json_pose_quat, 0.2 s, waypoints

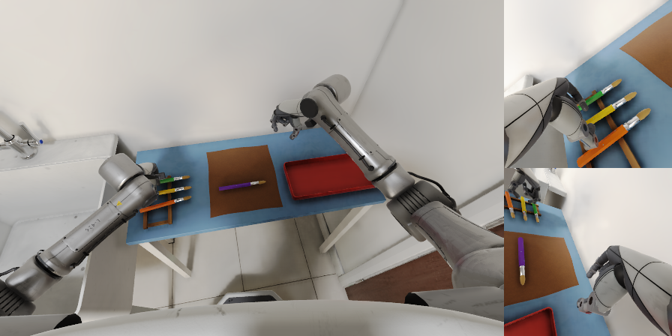R 670 -142 154, 0 0 -100, 63 78 0, 29, tips 13 19 134, 16 82 135, 7 47 80, -11 43 71. L 533 295 43, -17 -3 -98, -97 -16 18, 17, tips 16 -27 122, 17 -74 123, 7 -47 80, -11 -44 71. Base. Head -3 56. Camera 126 -3 755, 56 -3 -83, -5 -100 0
{"right": {"position": [0.670, -0.142, 0.154], "rotation": [0.002, -0.334, -0.942, 0.001], "gripper": 0.029, "thumb": [0.013, 0.019, 0.134], "index": [0.016, 0.082, 0.135], "middle": [0.007, 0.047, 0.080], "ring": [-0.011, 0.043, 0.071]}, "left": {"position": [0.533, 0.295, 0.043], "rotation": [0.068, 0.759, -0.645, -0.057], "gripper": 0.017, "thumb": [0.016, -0.027, 0.122], "index": [0.017, -0.074, 0.123], "middle": [0.007, -0.047, 0.080], "ring": [-0.011, -0.044, 0.071]}, "base": [0.000, 0.000, 0.000], "head": [-0.055, 0.976]}

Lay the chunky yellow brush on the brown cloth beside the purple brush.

{"right": {"gripper": 0.030, "middle": [0.007, 0.047, 0.081]}, "left": {"position": [0.533, 0.296, 0.032], "gripper": 0.013, "thumb": [0.016, -0.031, 0.122], "index": [0.018, -0.070, 0.123]}, "head": [-0.052, 0.975]}
